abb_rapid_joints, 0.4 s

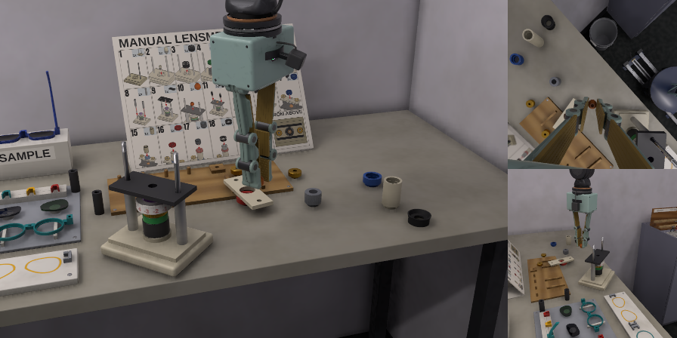R joints -17 45 97 -1 36 -84, 815 243 116, 2 0 -100, -98 -22 -2, 20. Torso joints 203. Base. Camera 194 -435 547, 61 67 -42, 74 -67 -1
MoveAbsJ [-17.4,45.0,97.3,-0.9,36.4,-84.5], vmax, fine, tool0;
g_MoveTo 20.1;
Set_torso [202.6];
Set_base [0.0,0.0,0.0];

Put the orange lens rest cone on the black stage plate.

MoveAbsJ [-22.8,39.3,104.1,0.0,36.7,-73.7], vmax, fine, tool0;
g_MoveTo 0.0;
Set_base [-0.1,0.2,0.0];
